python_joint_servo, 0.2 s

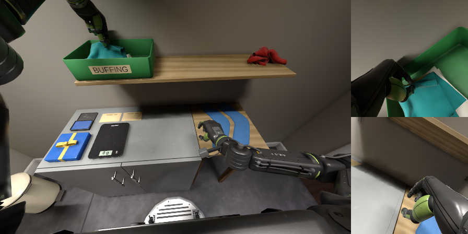R joints 41 62 -76 141 -12 -67 94, 416 -152 910, 45 22 -86, 89 0 46, 17, tips 15 24 124, 15 69 125, 6 43 74, -10 40 66, -21 39 60. L joints 120 16 -111 30 107 -78 12, 672 237 1221, -9 1 -100, -100 -1 9, 0, tips 15 -40 122, 17 -55 123, 7 -45 63, -10 -43 56, -22 -42 51. Torso joints 413. Base. Camera 102 -7 1380, 66 -5 -75, -8 -100 0
right.servo_j([0.720, 1.088, -1.332, 2.463, -0.202, -1.164, 1.639])
right.gripper.move(0.017)
right.move_thumb(0.015, 0.024, 0.124)
right.move_index(0.015, 0.069, 0.125)
right.move_middle(0.006, 0.043, 0.074)
right.move_ring(-0.010, 0.040, 0.066)
right.move_little(-0.021, 0.039, 0.060)
left.servo_j([2.098, 0.285, -1.931, 0.521, 1.863, -1.366, 0.217])
left.gripper.move(0.000)
left.move_thumb(0.015, -0.040, 0.122)
left.move_index(0.017, -0.055, 0.123)
left.move_middle(0.007, -0.045, 0.063)
left.move_ring(-0.010, -0.043, 0.056)
left.move_little(-0.022, -0.042, 0.051)
torso.move(0.413)
base.move(0.000, 0.000, 0.000)

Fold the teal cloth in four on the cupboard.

right.servo_j([0.720, 1.088, -1.332, 2.464, -0.203, -1.165, 1.639])
left.servo_j([2.123, 0.316, -1.931, 0.589, 1.852, -1.354, 0.252])
left.move_thumb(0.016, -0.045, 0.121)
left.move_index(0.017, -0.051, 0.122)
left.move_ring(-0.011, -0.043, 0.056)
left.move_little(-0.022, -0.041, 0.052)
